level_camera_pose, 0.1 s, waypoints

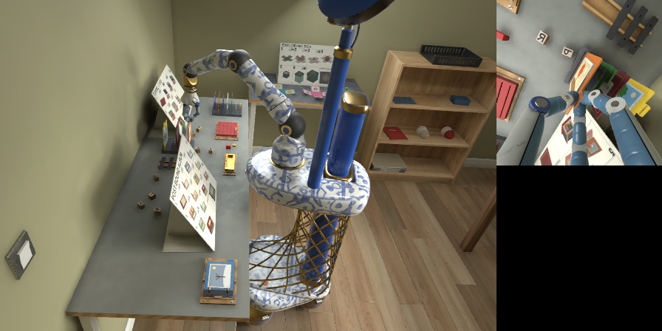R -241 888 1598, -5 100 -8, -100 -5 0, 0, tips 0 -9 146, 6 4 146, -5 4 146. Base. Camera 1060, 4 59 81, 100 -7 0
R440722649495600492400495500000t500500500i500500500m500500500 B500500500

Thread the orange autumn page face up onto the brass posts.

R440722649496600491400496501005t500515492i485488489m514487489
